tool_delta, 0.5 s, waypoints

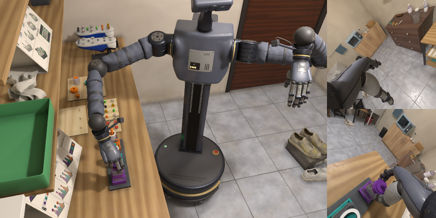R -204 1063 780, 0 100 0, 57 0 -82, 39, tips 15 20 124, 25 73 125, 7 73 125, -10 40 59, -21 40 54. L 499 713 866, 0 100 0, 15 0 99, 96, tips 15 12 123, 21 -106 124, 4 -106 125, -13 -107 122, -28 -104 102. Base. Camera 1184, 1 68 74, 100 -1 0

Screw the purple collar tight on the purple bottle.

R501500500500500576485t504541484i497477494m499478491r499502497l500501499 B500500500
